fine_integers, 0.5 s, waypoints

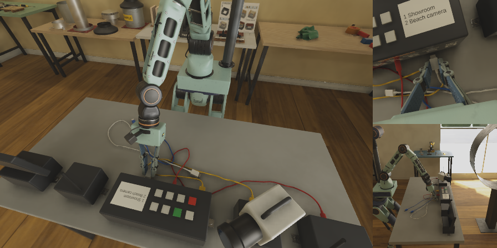R 575 -83 850, 37 0 -93, 0 -100 0, 20. Base. Camera 841 112 1398, -68 -15 -72, -22 98 0
57485,-8336,85033,-30802,84,-5972,1970,0,0,0

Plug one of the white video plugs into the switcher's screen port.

59703,-8430,85010,-30818,69,-5954,0,2,8,3
